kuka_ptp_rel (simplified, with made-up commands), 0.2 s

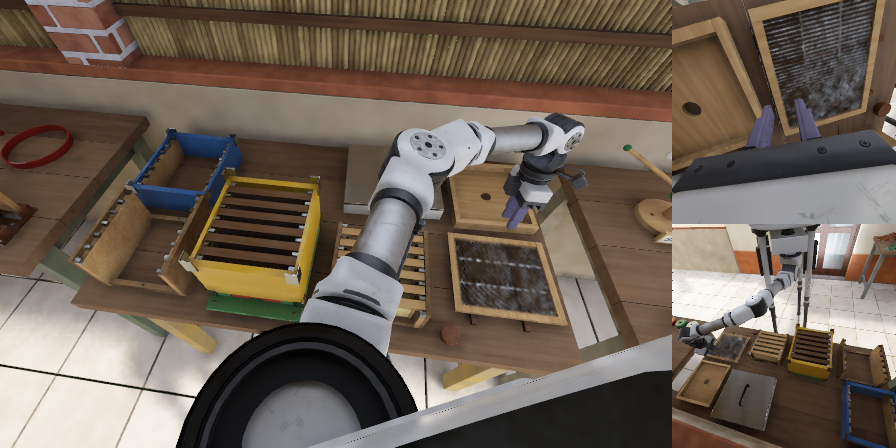R joints 31 89 102 53 73 85 30, 557 -549 112, -19 8 -98, -91 37 21, 31. Torso joints 667. Base. Head -15 54. Camera 240 -19 709, 56 -15 -81, -26 -97 0

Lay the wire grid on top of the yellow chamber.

PTP_REL {A1 0.34, A2 -1.06, A3 0.44, A4 -0.71, A5 0.45, A6 -0.85, A7 0.41}
